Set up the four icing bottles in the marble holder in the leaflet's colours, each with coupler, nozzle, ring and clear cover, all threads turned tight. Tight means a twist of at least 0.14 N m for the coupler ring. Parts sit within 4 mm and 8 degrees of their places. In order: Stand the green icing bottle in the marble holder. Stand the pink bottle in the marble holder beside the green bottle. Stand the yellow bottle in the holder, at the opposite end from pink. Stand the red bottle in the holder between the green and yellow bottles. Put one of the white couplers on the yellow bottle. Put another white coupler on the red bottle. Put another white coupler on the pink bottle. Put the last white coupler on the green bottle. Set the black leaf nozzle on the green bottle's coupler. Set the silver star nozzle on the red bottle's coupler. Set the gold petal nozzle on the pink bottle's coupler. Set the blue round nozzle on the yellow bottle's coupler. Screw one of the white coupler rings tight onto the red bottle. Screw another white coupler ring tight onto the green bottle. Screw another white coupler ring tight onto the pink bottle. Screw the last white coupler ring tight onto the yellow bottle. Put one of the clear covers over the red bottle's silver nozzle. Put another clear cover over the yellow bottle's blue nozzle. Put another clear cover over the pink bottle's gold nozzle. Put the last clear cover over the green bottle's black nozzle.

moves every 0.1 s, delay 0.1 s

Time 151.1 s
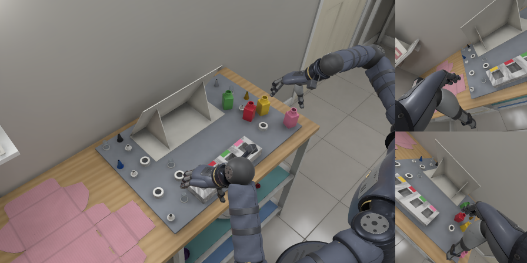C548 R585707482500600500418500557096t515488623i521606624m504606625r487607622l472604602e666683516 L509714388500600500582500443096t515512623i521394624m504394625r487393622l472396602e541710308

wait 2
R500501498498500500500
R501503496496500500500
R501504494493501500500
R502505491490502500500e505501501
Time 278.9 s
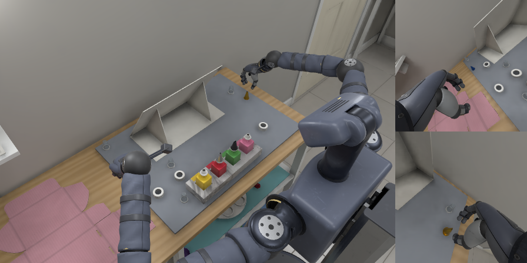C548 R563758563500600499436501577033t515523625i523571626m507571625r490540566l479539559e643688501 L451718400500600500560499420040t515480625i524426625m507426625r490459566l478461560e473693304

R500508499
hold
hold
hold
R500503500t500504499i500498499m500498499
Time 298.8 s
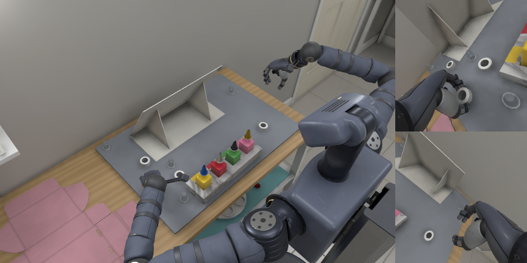C548 R580718519500600500425500567039t514519624i524574625m506574625r490540566l479539559e676687486 L464770422500600500532500405034t515478624i524429625m506430625r490460561l479460555e467708320

Re500497499 L504455501500485499500i498514497l500500498e498486503
L509451503500481500500t502475493i498515496m499511496r500499497l500499498e496487509
L519453506499479500500t503472492i498516496m499512496l500499498e494489522
L527458510499478500500e492489534
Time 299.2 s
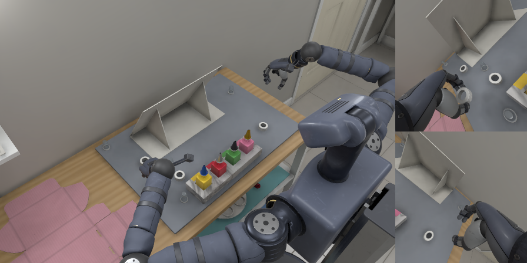C548 R580718518500600500425500567039t514519624i524574625m506574625r490540566l479539559e676686486 L467750423500600501554501416034t515478624i524430626m506430625r491459558l479460553e466702321

L536466514499478500500t503471491r499499499l500499499
L543475515499479500500
L547481517499481500500
L549486518499482499500t503472491i498517495r500499499e505489569
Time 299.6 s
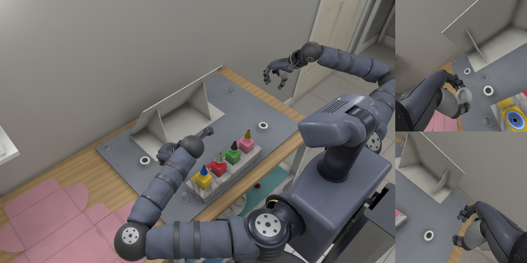C548 R580718519500600500425500567039t514519624i524574625m506574625r490540566l479539559e676686486 L483736429500600501578500438033t515478624i524429626m505430625r490458557l478459551e462698340

L550489518499483499500e511476568
L550490518499483500500e519464567
L550490517499484500500e527458563
L550492517500485500500e533457557
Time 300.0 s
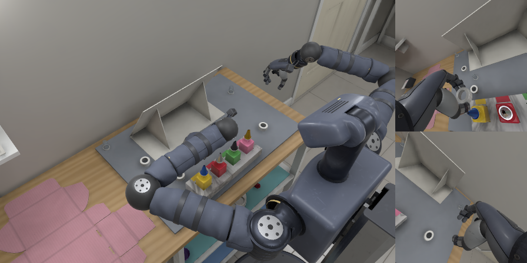C548 R580718519500600500425500567039t514519624i524574625m506574625r490540566l479539559e676686486 L505731437500600500592500460033t515478624i524430626m505430625r490458556l478459551e467688369

L544499515500483500500e537464550
L535505512499482499500e536474541
L521508507500485499500e526484526
L509509503500489500500e514493514
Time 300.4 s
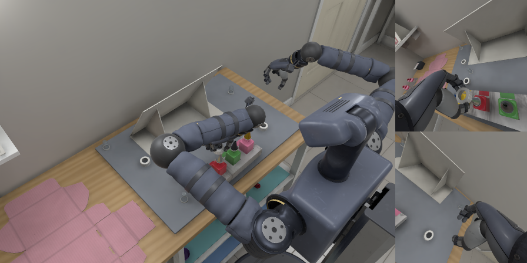C548 R581718519500600500425500567039t514519624i524574625m506574625r490540566l479539559e676686486 L522731444500600500599500484033t515478624i524430626m505430625r490458556l478459551e482673391

L501506500e505498505
L499502499500499499500t502479495i498513497m500508498r500499499
Lt502480495
hold
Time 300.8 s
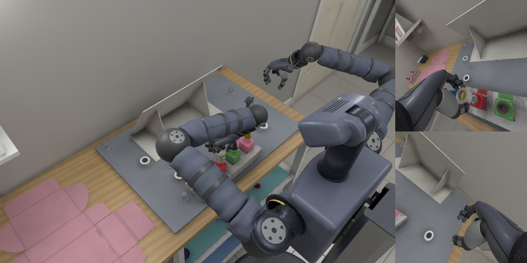C548 R580718518500600500425500567039t514519624i524574625m506574625r490540566l479539559e676686486 L523733444500600500600500492034t515478624i524429626m505430625r490457556l478459551e485671395

L501501500i499513497
L500505500501500500500e501499500
L499510499e502497500
L499514499501500500500e503495501
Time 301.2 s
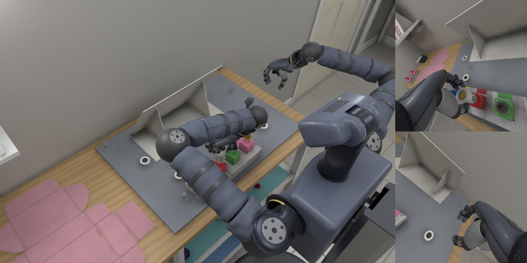C548 R580718519500600500425500567039t514519624i524574625m506574625r490540566l479539559e676686486 L523735444500600501600500492034t515478624i524429626m506430625r490457556l478459551e485671395

L500517499502500500500e501500502
L500517500e500506503
L500516500e500508504
L500514500
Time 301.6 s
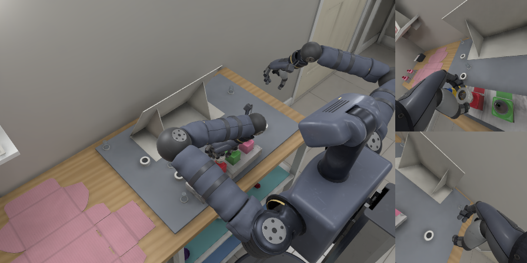C548 R580718518500600500425500567039t514519624i524574625m506574625r490540566l479539559e676686486 L523742444500600503600500492034t515478624i524429626m506430625r490457556l478459551e486671396

L500512499
L500510499
L500507500
L500504500
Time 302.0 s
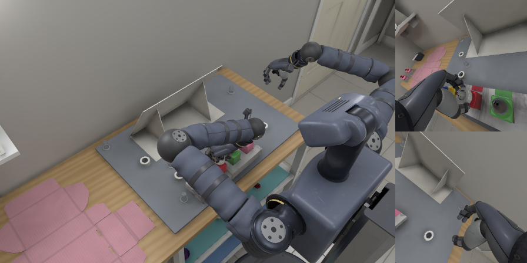C548 R580718518500600500425500567039t514519624i524574625m506574625r490540566l479539559e676686486 L523747444500600503600500492034t515478624i524429626m506430625r490457556l478459551e486674397

L500503500t502478494
Lt502476494i498515496m500510497
Lt502473492i498516495m500511496
L500503500499502499500t503472491i498517495m500512495
L500503500499510499500m500512496
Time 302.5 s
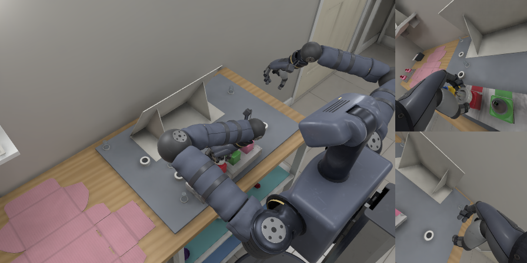C548 R580718518500600500425500567039t514519624i524574625m506574625r490540566l479539559e676686486 L523747444500600503600501492033t515478624i524430625m506430625r490457556l478459551e486674397

L500502500500520500500
L500502500500534500500e485494479
L500503501500546499500
L500502501501552499500e473498458
